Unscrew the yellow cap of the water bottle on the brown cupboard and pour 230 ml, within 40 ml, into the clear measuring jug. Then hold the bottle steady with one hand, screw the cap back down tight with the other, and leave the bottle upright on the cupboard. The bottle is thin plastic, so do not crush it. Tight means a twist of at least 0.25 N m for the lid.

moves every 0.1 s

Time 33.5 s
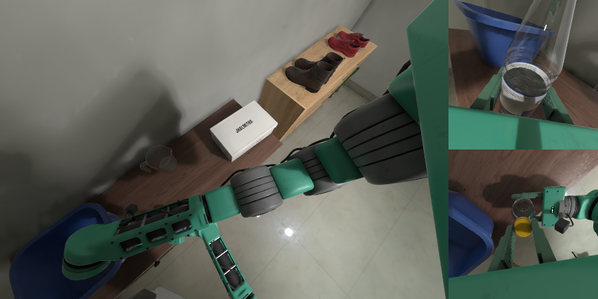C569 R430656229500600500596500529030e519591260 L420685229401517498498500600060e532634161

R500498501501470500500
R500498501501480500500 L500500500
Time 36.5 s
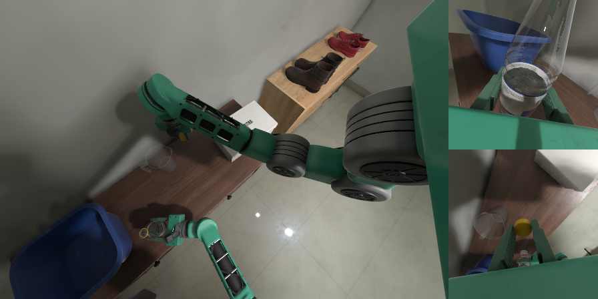C569 R460638318500600499600500490030e545598285 L420678229402517498498500600060e534633158

R507499520501505500500 L499490500
R503500511 L499494500
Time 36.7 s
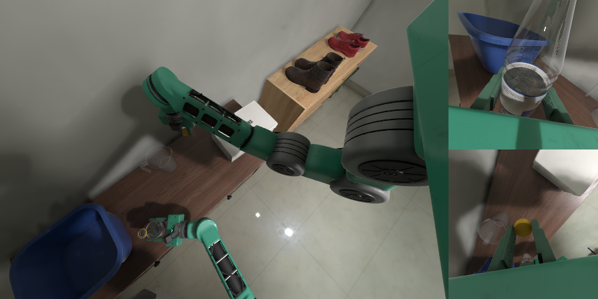C569 R462638323500600500599500487030e546598286 L420675229402517498498500600060e534633158

R501500505
R500500501 L500499500
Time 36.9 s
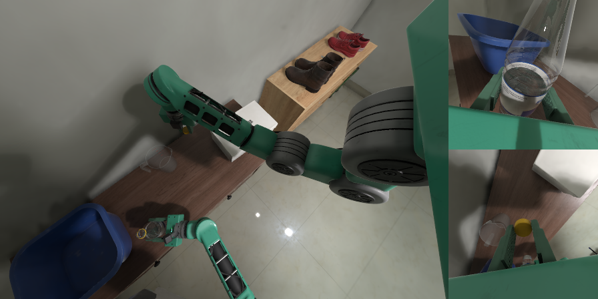C569 R462638324500600500599500486030e546598286 L420675229402517498498500600060e534633158

hold
hold
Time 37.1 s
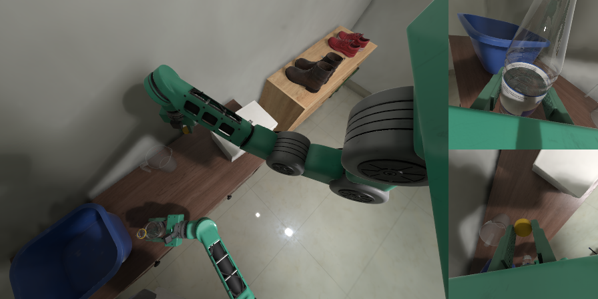C569 R462638324500600500599500486030e546598286 L420675229402517498498500600060e534633158

hold
L498498506498501500500
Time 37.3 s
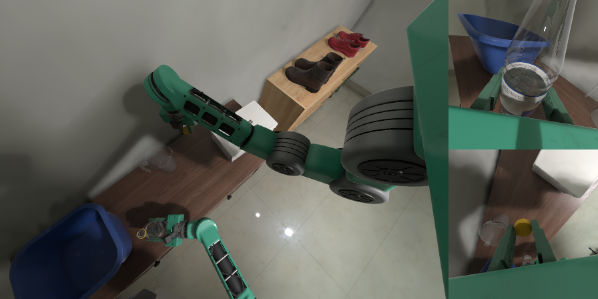C569 R462638324500600500599500486030e546598286 L420675229402517498498500600060e534633158

L495496514494501500500
L491493527489502501500
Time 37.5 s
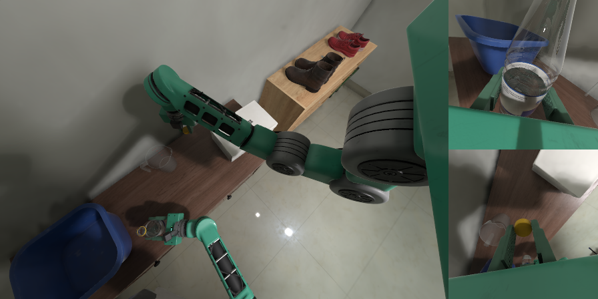C569 R462638324500600500599500486030e546598286 L419674231401517498499504600060e533633159

L488491537485503501500
L487490541483504501500
